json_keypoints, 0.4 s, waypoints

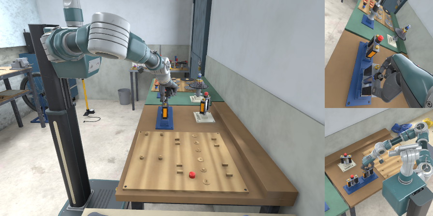R 456 7 114, 0 -1 -100, 33 94 -1, 8, tips 18 30 106, 18 63 107, 7 43 70, -10 40 62, -21 40 56. Base. Camera 499 -869 440, -6 92 -38, 100 7 1
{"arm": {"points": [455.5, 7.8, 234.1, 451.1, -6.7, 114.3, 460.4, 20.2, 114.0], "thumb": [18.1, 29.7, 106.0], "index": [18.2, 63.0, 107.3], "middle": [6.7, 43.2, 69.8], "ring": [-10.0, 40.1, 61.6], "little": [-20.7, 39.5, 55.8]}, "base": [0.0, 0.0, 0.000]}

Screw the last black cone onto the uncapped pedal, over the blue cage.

{"arm": {"points": [455.3, 7.1, 234.5, 447.8, -0.2, 114.5, 463.3, 12.5, 114.4], "thumb": [17.8, 32.9, 104.6], "index": [18.9, 57.7, 105.0], "middle": [6.7, 43.3, 64.9], "ring": [-9.9, 41.1, 57.3], "little": [-20.8, 39.6, 53.2]}, "base": [0.2, 0.0, 0.000]}
